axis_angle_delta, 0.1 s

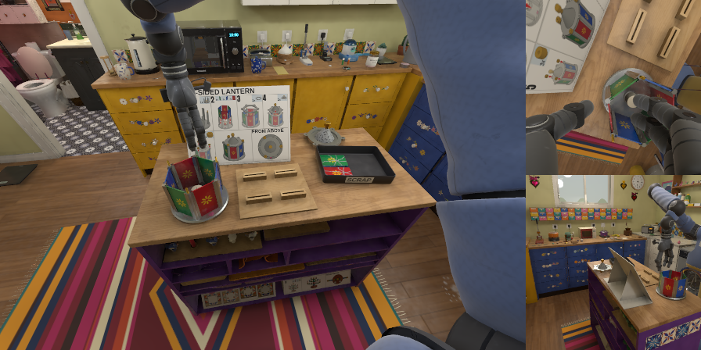R 712 96 204, -6 -2 -100, -96 -29 7, 57, tips 0 -41 177, 15 39 179, -15 38 179. Camera 137 -16 554, 72 -13 -68, -18 -98 0

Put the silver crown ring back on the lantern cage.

position: 2.2 -5.9 1.9; rotation: 0.01 0.01 -1.00 10.0; gripper: 10.6; thumb: 0.0 -2.7 -0.1; index: 0.0 2.7 -0.1; middle: 0.0 2.7 -0.1
